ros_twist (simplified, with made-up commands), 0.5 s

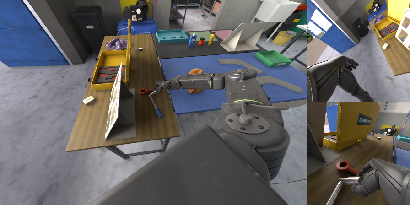R 552 -321 844, 11 54 -83, 98 -21 -1, 11, tips 11 23 104, 13 55 105, 5 38 53, -8 36 47, -18 35 43. L 378 412 1222, 0 0 -100, -100 0 0, 81, tips 13 10 103, 18 -89 104, 3 -89 105, -11 -90 102, -24 -88 86. Base. Head -31 54. Camera 116 -39 1413, 50 -31 -81, -52 -85 0

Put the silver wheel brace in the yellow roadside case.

right_twist: {linear: {x: 0.001, y: 0.044, z: 0.025}, angular: {x: -0.55, y: 0.17, z: -0.23}}
right_gripper: {position: 0.000}
right_thumb: {thumb_x: 0.000, thumb_y: 0.000, thumb_z: 0.000}
right_index: {index_x: 0.000, index_y: 0.000, index_z: 0.000}
right_middle: {middle_x: 0.000, middle_y: 0.000, middle_z: 0.000}
right_ring: {ring_x: 0.000, ring_y: 0.000, ring_z: 0.000}
right_little: {little_x: 0.000, little_y: 0.000, little_z: 0.000}
left_twist: {linear: {x: 0.000, y: 0.000, z: 0.000}, angular: {x: 0.00, y: 0.00, z: 0.00}}
left_gripper: {position: 0.081}
left_thumb: {thumb_x: 0.000, thumb_y: 0.000, thumb_z: 0.000}
left_index: {index_x: 0.000, index_y: 0.000, index_z: 0.000}
left_middle: {middle_x: 0.000, middle_y: 0.000, middle_z: 0.000}
left_ring: {ring_x: 0.000, ring_y: 0.000, ring_z: 0.000}
left_little: {little_x: 0.000, little_y: 0.000, little_z: 0.000}
cmd_vel: {linear: {x: 0.000, y: 0.000}, angular: {z: 0.000}}
head: {pan: 0.00, tilt: 0.00}
